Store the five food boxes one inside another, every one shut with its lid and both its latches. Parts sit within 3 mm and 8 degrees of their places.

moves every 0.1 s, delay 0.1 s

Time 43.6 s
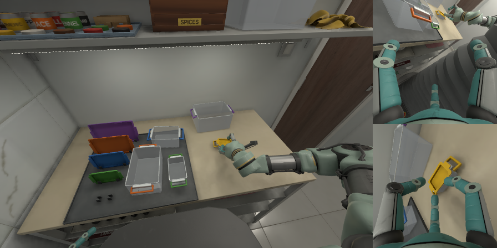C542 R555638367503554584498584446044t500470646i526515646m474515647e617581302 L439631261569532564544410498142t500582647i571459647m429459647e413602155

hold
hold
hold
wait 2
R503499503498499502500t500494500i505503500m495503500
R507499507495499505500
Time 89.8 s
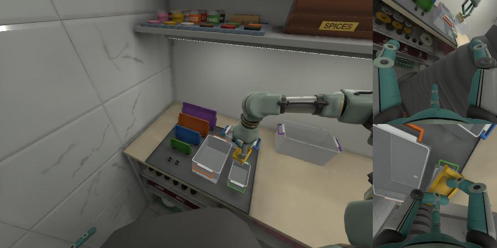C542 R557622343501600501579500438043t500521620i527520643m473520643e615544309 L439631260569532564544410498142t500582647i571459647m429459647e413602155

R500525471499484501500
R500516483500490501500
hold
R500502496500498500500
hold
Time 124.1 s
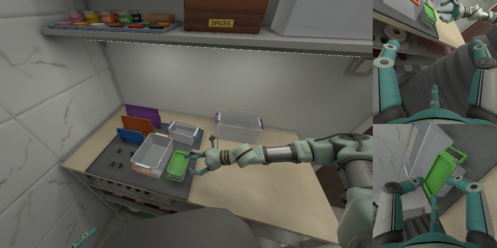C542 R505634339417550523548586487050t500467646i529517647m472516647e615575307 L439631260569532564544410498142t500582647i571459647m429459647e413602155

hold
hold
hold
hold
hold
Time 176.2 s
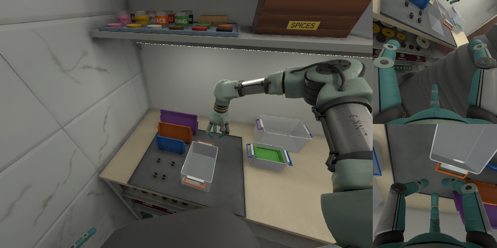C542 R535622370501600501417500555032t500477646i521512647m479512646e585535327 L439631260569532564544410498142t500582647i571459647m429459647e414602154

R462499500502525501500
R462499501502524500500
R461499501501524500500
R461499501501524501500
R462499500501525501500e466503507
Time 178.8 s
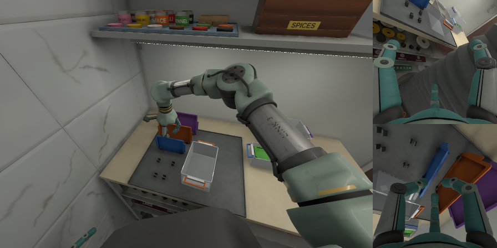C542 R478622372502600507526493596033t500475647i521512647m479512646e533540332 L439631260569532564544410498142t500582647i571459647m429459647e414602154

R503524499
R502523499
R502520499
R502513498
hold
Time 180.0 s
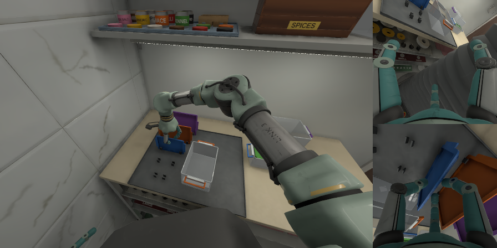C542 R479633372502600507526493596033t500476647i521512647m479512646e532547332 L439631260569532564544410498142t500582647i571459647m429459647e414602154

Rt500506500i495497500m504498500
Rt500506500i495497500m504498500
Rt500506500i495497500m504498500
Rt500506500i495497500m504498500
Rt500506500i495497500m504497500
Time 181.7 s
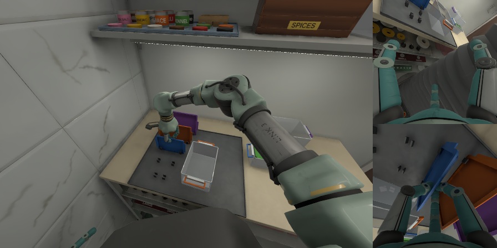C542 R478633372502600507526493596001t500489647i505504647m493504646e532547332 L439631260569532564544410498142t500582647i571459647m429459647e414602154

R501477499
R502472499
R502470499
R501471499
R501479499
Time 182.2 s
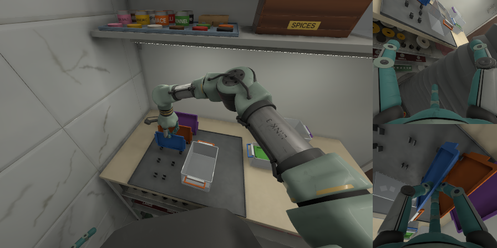C542 R479625372502600507526493596001t500489647i505504647m493504646e534542332 L439631260569532564544410498142t500582647i571459647m429459647e414602154

R501487499
hold
hold
hold
R502487497500491499500t500511494i486491490m513492491
R504475494500480498500t500517490i479487483m520488485e505487499
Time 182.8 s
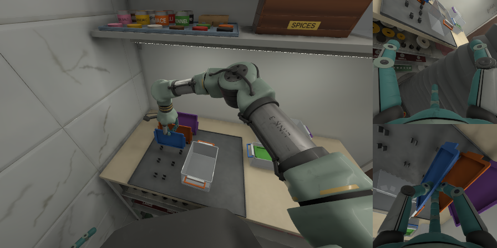C542 R478621372502600507526493596001t500489647i505504647m493504646e534539332 L439631260569532564544410498142t500582647i571459647m429459647e414602154

R508459491499464497500t500519489i476485481m523487483e514478498
R514451488499451497500m523487483e523475499
R524454487498443496500
R534463486498439496500
R544475487499438495500
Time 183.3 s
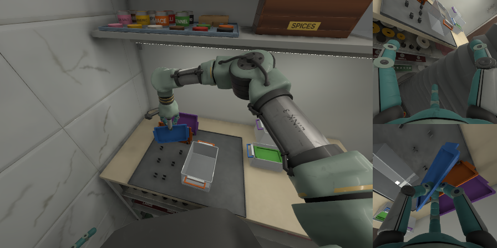C542 R482608369502600507479494598000t500490646i504504647m494504646e541532331 L439632260569532564544410498142t500582647i571459647m429459647e414602154

R550483488499437495500i477485481
R553489488501438493500
R553492488502440491500
R551494487505443489500
R548494488508447487500
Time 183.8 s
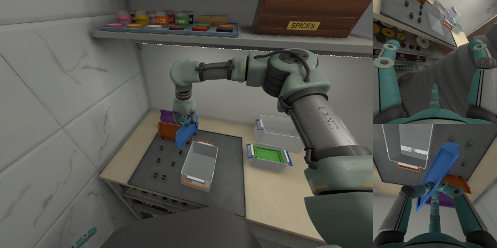C542 R500601364503600509413498549000t500490646i504504647m494504646e562532331 L439632260569532564544410498142t500582647i571459647m429459647e414602154

R544494488511451486500
R541495489513454486500
R539496490514457485500
R537498491515459485500
R535502492516462484500
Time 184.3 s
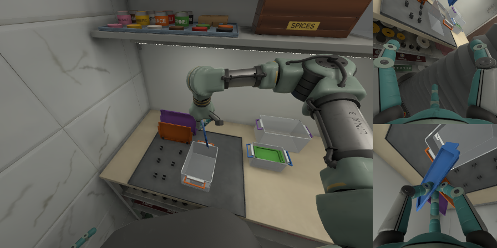C542 R517599361509596528402514484000t500490646i504504647m494504646e580534328 L439632260569532564544410498142t500582647i571459647m429459647e414602154

R533505494516463483500
R531510496516465481500
R530514498517466479500
R527519500517469478500
R525523502518471477500
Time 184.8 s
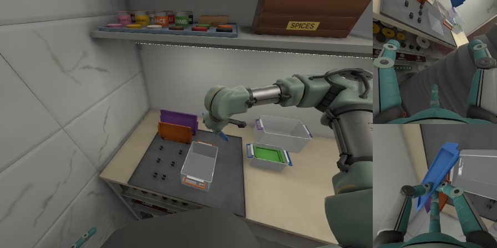C542 R530601360510584553428543445000t500490646i504504647m494504646e593540324 L439632260569532564544410498142t500582647i571459647m429459647e414602155

R523527504518473476500
R521530506518474475500
R520532507518476475500
R518531507518477476500
R516527506516480480500
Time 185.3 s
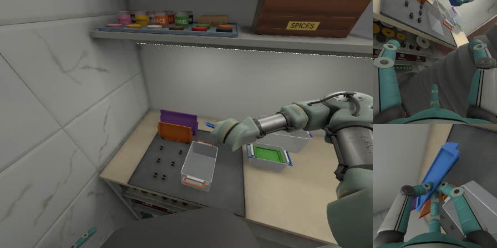C542 R539612363510565575471574440000t500490646i504504647m494504646e601554321 L439632260569532564544410498142t500582647i571459647m429459647e414602155

R512521504513484484500
R508512502508490490500
hold
hold
hold
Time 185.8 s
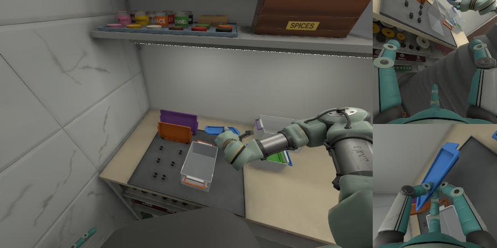C542 R544620365506551586499586449000t500490646i504504647m494504646e605562318 L439631260569532564544410498142t500582647i571459647m429459647e413602155

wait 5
R500498500
hold
hold
hold
B499499499
B494493491
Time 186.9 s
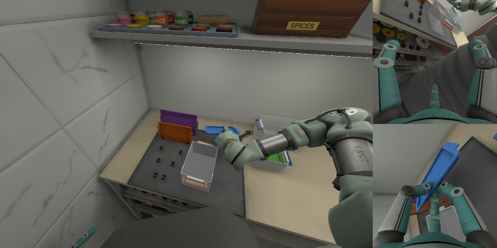C542 R544620365506551586500586449000t500490646i504504647m494504646e605562318 L439632260569532564544410498142t500582647i571459647m429459647e414602155

B485482477
B474470462
R508499495501500501500 B466461452
B463458448
B465460450
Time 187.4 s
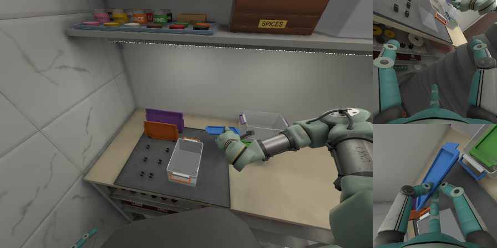C542 R546620364506551586500586449000t500490646i504504647m494504646e608562315 L441632259570532564544410498142t500582647i571459647m429459647e417602152

B472468459
R491498502 B483480474
hold
hold
hold
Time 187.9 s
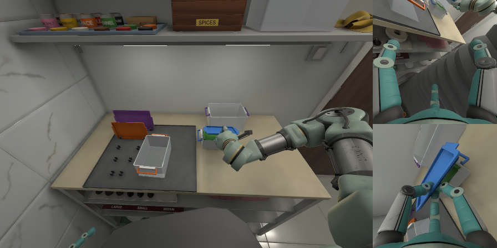C542 R542619366505550587499587450000t500490646i504504647m494504646e601563320 L437631261569532565544410498142t500582647i571459647m429459647e410603157

hold
hold
R506498496
hold
hold
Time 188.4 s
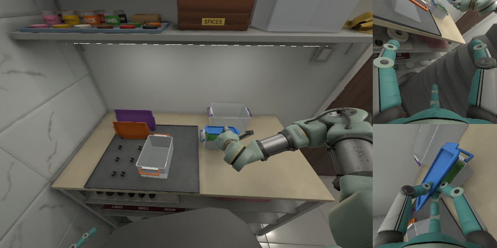C542 R544620365506550586499587450000t500490646i504504647m494504646e605563318 L439631260569532564544410498142t500582647i571459647m429459647e414602154

hold
hold
hold
hold
hold
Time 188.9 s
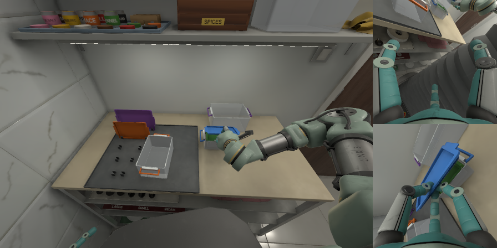C542 R544620365506550586500586450000t500490646i504504647m494504646e605563318 L439632260569532564544410498142t500582647i571459647m429459647e414602154

R501503498
R500507498
R500510498500499500500
R500510498
R500507499
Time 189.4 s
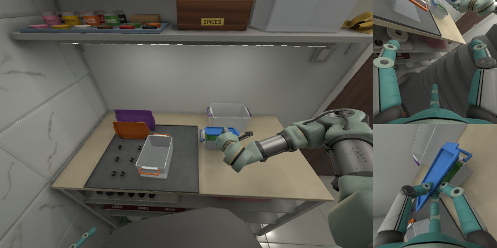C542 R544622365506550586500586450000t500490646i504504647m494504646e604564318 L439632260569532564544410498142t500582647i571459647m429459647e414602155

hold
hold
hold
hold
R500505503501500500500
R500511508
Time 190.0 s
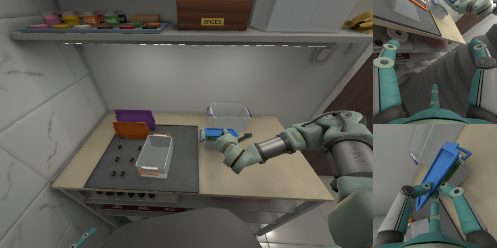C542 R544624365505550586500586450000t500490646i504504647m494504646e604565318 L439631260569532564544410498142t500582647i571459647m429459647e414602155

R500518512502500500500
R500520514
R500518510
R500515506
R500512501
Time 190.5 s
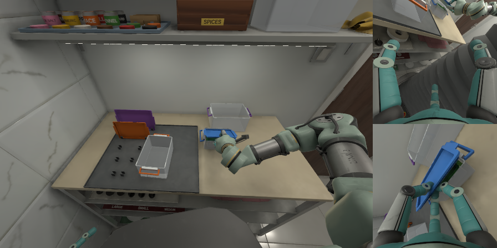C542 R544630370505549587500587451000t500490646i504504647m494504646e602568318 L439632260569532564544410498142t500582647i571459647m429459647e414602155

R500509500
hold
hold
hold
hold
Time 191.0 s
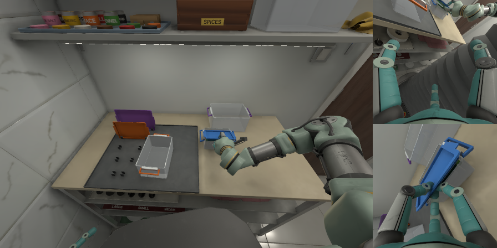C542 R544634370505548587500587451000t500490646i504504647m494504646e601570319 L439631260569532564544410498142t500582647i571459647m429459647e414602155

R500501499t500514492i482489486m517490487
R500503500t500505497i493496496m506496496
R500505500t500499500i501500500m499500500
R500505500t500498500i502501500m499501500
R500505500t500497500i503501500m498501500
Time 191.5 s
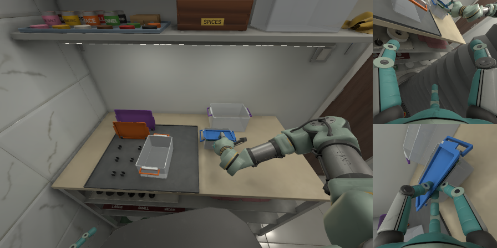C542 R544635371505549587500587451003t500488647i506505647m492505647e601571319 L439632260569532564544410498142t500582647i571459647m429459647e414602155

R500505500t500497499i503501499m497502499
R500505500t500488500i514507499m489506500
R500505500t500481500i520511499m482510500e497501502
R500505500t500480500i521511500m481511500e495500503
R500505501t500488500m484509500e496501502
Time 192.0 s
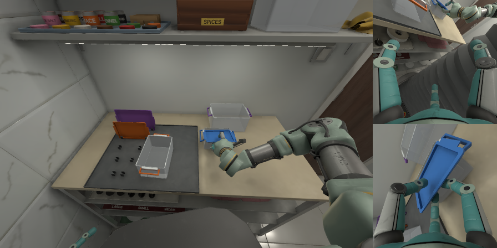C542 R544638371505549587500587451035t500472646i521513646m480512646e600572319 L439631260569532564544410498142t500582647i571459647m429459647e414602155

R500505501m492504500e498502501
R500505500e497503501
R501504499
R501502498
R501499491
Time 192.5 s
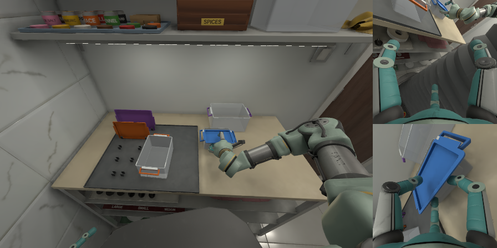C542 R543640371505549587500587451056t500464646i531518646m469518646e599573319 L439631260569532564544410498142t500582647i571459647m429459647e414602155

R500498483500500501500
R500495476500500502500
R500492474501500503500
R500486481
R501481491
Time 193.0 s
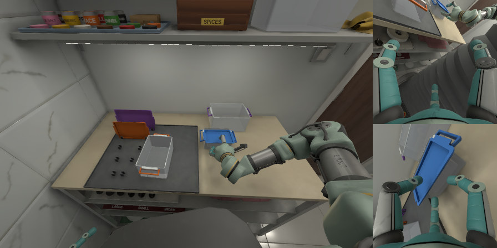C542 R543639364504549587498587451056t500464646i531518646m469518646e601575318 L439631260569532564544410498142t500582647i571459647m429459647e414602155

R501482505
R501487515
R501494520
R501497521e496487506
R500498517e497490505
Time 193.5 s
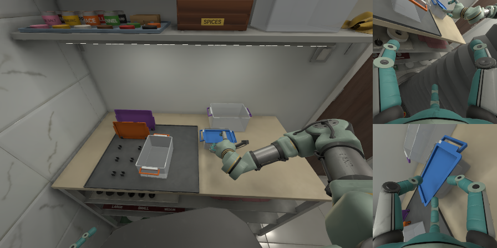C542 R544634368504548588497588452056t500464646i531518646m469518646e603572317 L439631260569532564544410498142t500582647i571459647m429459647e414602155

R500498513e496491505
R500499508e497496503
R500501504e499500501
R500501498e501501500
R500499494
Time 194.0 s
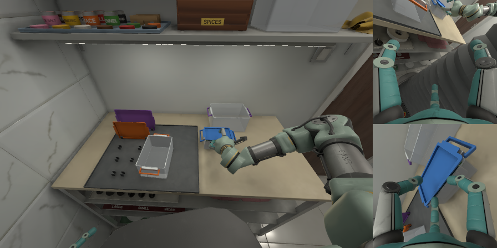C542 R544635372504548588498588452056t500464646i531518646m469518646e601570319 L439632260569532564544410498142t500582647i571459647m429459647e414602155

R500488488
R500476485
R500467486
R500467489
R500476493
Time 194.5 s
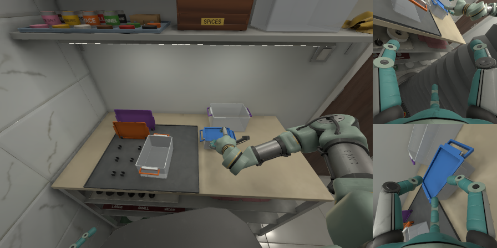C542 R544628368504548588498588452056t500464646i531518646m469518646e603568318 L439631260569532564544410498142t500582647i571459647m429459647e414602155

hold
R500494499
hold
hold
hold
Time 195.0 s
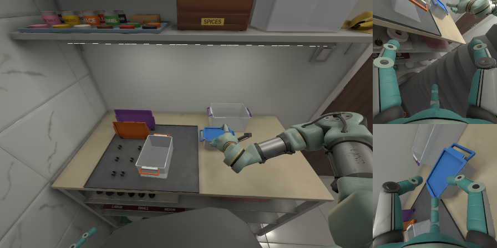C542 R544624367504548588498588452056t500464646i531518646m469518646e605566317 L439631260569532564544410498142t500582647i571459647m429459647e413602155

R505499500499502503500t500491500i508504500m492505500
R510500503498504507500t500483500i515508500m485508500
R518500506497508512500
R524500508497510516500i508505500
R528500509496512519500m497502500e523492482
R530501510495513521500e523490481
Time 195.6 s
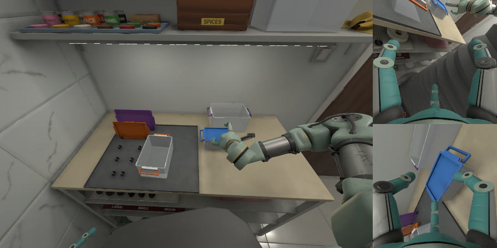C542 R548624369504551586485586450088t500448647i545526647m455525646e609565314 L439631260569532564544410498142t500582647i571459647m429459647e414602155

R531501511495514521500
R530501511495514521500
R530502511496514521500
R529504511496513521500
R525515510496511518500
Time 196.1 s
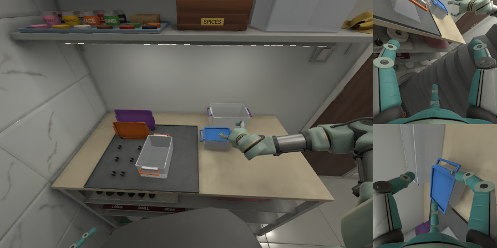C542 R560625373505558582453573451090t500447646i546526647m454526646e618562306 L439631260569532564544410498142t500582647i571459647m429459647e413602155

R518525509497508514500
R509532510498505508500
R501531511
R496521514
R494510515
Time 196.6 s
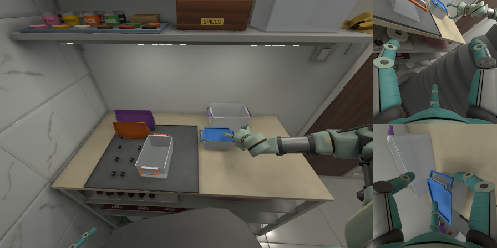C542 R566635378503561579436562454090t500447646i546526647m454526646e620565304 L439631261569533564544410498142t500582647i571459647m429459647e413603155

R495502513
R497498508
R499495504
R500493501
R501489500
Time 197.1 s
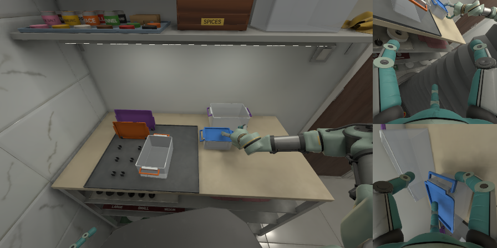C542 R565638383503561579436561454090t500447646i546526647m454526646e617567306 L439631260569532564544410498142t500582647i571459647m429459647e413602155

R501486499
R501483499
R500481499e503488499
R498481499
R495483499
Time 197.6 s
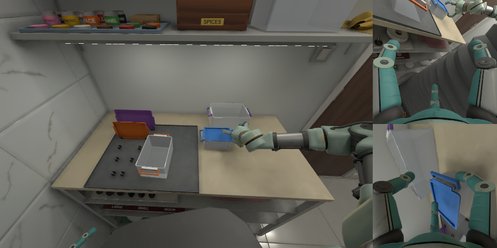C542 R565633383503561579436562454090t500447646i547527647m454526646e618564306 L439631260569532564544410498142t500582647i571459647m429459647e413602155

R493487499
R492491499
hold
R496496499
R498498499
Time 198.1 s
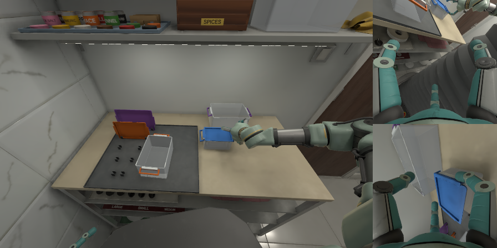C542 R563628383503561579436562454090t500447646i546527647m454526646e617562307 L439631260569532564544410498142t500582647i571459647m429459647e413602155

R499498499
R503494499
R507489498
R502484498500496496500
R493483497500492490500
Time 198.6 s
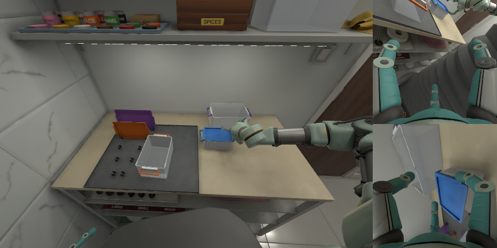C542 R563627383503561579436562454090t500447646i546527647m454526646e618561306 L439631260569532564544410498142t500582647i571459647m429459647e413602155

R483484497500488485500
R476487496499486482500
R472489496499485480500
R472490496499486481500
R479492497500490486500
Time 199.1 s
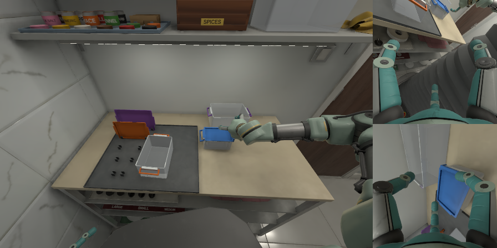C542 R558622382502562579455571446090t500447646i546527647m454526646e615557309 L439631260569532564544410498142t500582647i571459647m429459647e413602155

R489495497500494492500
hold
hold
hold
hold
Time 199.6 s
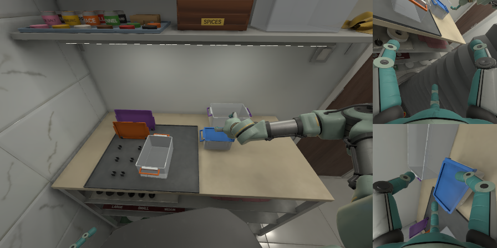C542 R553620381503561579470576442090t500447646i546527647m454526646e612556313 L439631260569532564544410498142t500582647i571459647m429459647e414602155

R490497499500495494500e491494508
R481496497500491488500
R473495496499486482500
R471497495499485480500
R471498496499484480500
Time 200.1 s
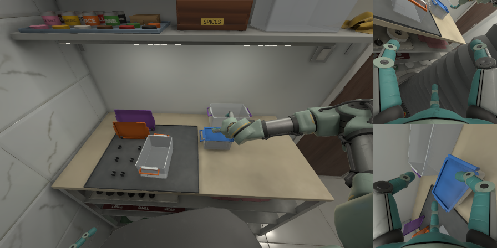C542 R548620381503561579481578440090t500447646i546527647m454526646e608554316 L439631260569533564544410498142t500582647i571459647m429459647e413602155

R471501496499484480500
R471503496500484480500
R471504496500485480500
R471507495500485480500
R471508496499485480500
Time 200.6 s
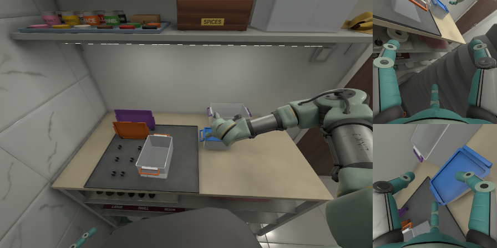C542 R537620380503561579517578439090t500447646i546527647m454526646e597551323 L439632260569532564544410498142t500582647i571459647m429459647e414602155

R471509496499484479500
R471511496499484480500e467506514
R473516496499485481500e470513512
R476524497499486483500
R485533499500490488500
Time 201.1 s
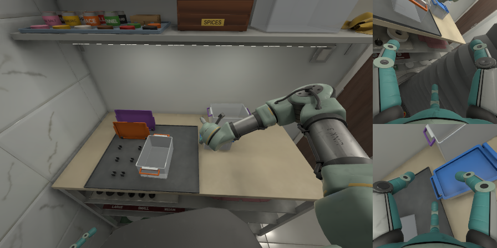C542 R526625379503562579549568445090t500447646i546527647m454526646e584552329 L439632260569532564544410498142t500582647i571459647m429459647e414603155

R494538502500494493500e487530503
R502530508e500532498
R506519514
R508507516
R507501513
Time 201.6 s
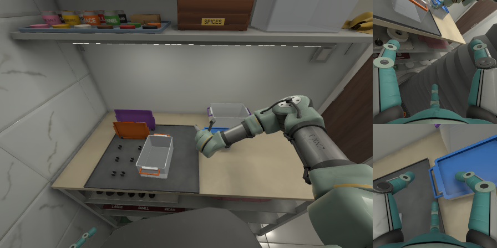C542 R522637380503562579561561450090t500447646i546527647m454526646e579562330 L439631260569532564544410498142t500582647i571459647m429459647e414602154

R504498508
R502496503
R500492501
R500489499
R499485499
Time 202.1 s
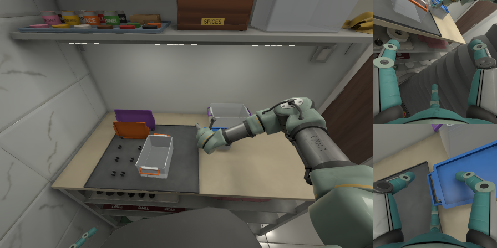C542 R524637384503562579561561450091t500447646i546527647m454526646e580562330 L439631260569532564544410498142t500582647i571459647m429459647e414602154

R499482499
R500481499
R503481499
R506484499
R508487499
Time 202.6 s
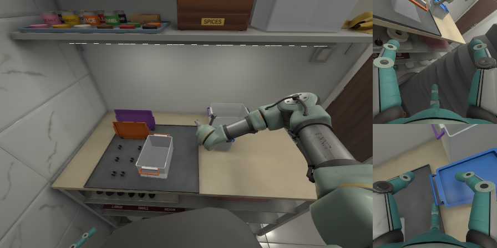C542 R524631384503562579561561450091t500447646i546527647m454527646e582558330 L439631260569532564544410498142t500582647i571459647m429459647e414602154

R508492498
R506495499
R504497499
hold
R500497499
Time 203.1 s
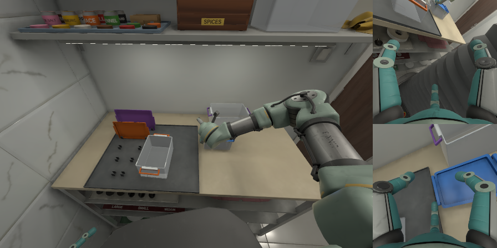C542 R526628384503562579561561450091t500447646i546527647m453526646e584556329 L439631260569532564544410498142t500582647i571459647m429459647e414602154

R497495499
R494489499m501500500
R491484499
R492485500
hold
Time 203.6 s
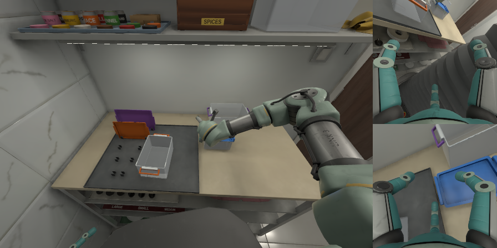C542 R524625384503561579561561450091t500447646i546527647m454526646e583554329 L439631260569532564544410498142t500582647i571459647m429459647e414602154

hold
hold
hold
R503497499498503502500
R505496500496506505500
R509493502494510508500
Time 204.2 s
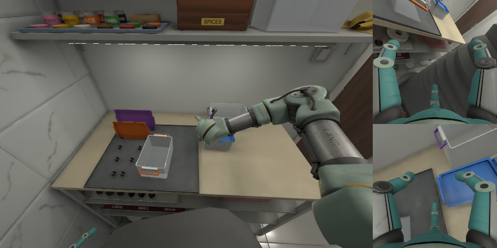C542 R523624384503562579561561450091t500447646i546527647m454526646e582553330 L439631260569532564544410498142t500582647i571459647m429459647e414602154

R512491504492513511500
R514490506490516513500
R515490506489517513500
R516491506489518513500
R517492506489519512500
